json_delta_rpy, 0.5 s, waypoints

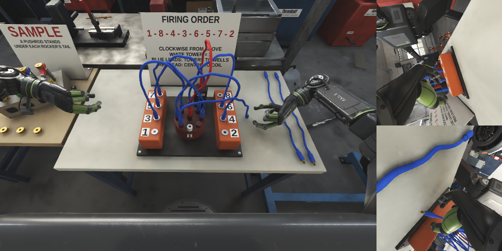R 474 -281 909, 29 87 -39, -93 16 -32, 46, tips 15 16 125, 24 77 125, 6 78 125, -10 40 66, -22 39 60. L 472 340 1001, 55 -67 -50, 77 64 0, 40, tips 15 -19 125, 24 -74 125, 6 -74 126, -10 -40 66, -22 -40 59. Base. Head 0 57. Camera 93 0 1428, 54 0 -84, 0 -100 0

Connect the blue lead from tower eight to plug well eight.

{"right": {"position": {"x": 5.6, "y": 12.1, "z": -9.4}, "rotation": {"roll": 0.0, "pitch": 0.1, "yaw": 0.0}, "grip": 0.37, "thumb": {"thumb_x": 0.0, "thumb_y": 6.0, "thumb_z": 0.0}, "index": {"index_x": 0.0, "index_y": -5.0, "index_z": 0.0}, "middle": {"middle_x": 0.0, "middle_y": -5.0, "middle_z": 0.0}, "ring": {"ring_x": -0.1, "ring_y": 0.6, "ring_z": -0.5}, "little": {"little_x": 0.6, "little_y": 0.0, "little_z": -0.6}}, "left": {"position": {"x": 0.6, "y": 0.1, "z": -0.3}, "thumb": {"thumb_x": -0.1, "thumb_y": -0.2, "thumb_z": 0.0}, "index": {"index_x": 0.0, "index_y": -0.4, "index_z": 0.2}, "middle": {"middle_x": 0.0, "middle_y": -0.1, "middle_z": 0.0}, "ring": {"ring_x": -0.1, "ring_y": -0.1, "ring_z": 0.0}, "little": {"little_x": 0.2, "little_y": 0.0, "little_z": 0.0}}, "base": {"forward": -0.1, "left": -0.2, "turn_left": 0.0}}
